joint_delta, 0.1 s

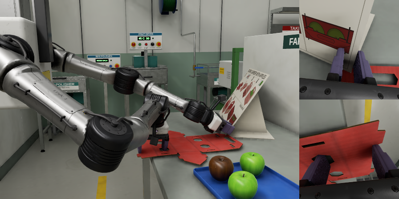R joints 54 33 -70 105 70 -84 -27, 466 -82 869, -5 27 -96, -100 -4 4, 81. L joints 74 -6 -107 30 23 -38 -103, 807 24 891, 88 8 -47, -1 -98 -19, 22. Torso joints 342. Base. Camera 336 -967 1209, 14 97 -18, 99 -14 -2

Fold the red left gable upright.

R497502499498502497505499 L500501500502499499501499 B500500500
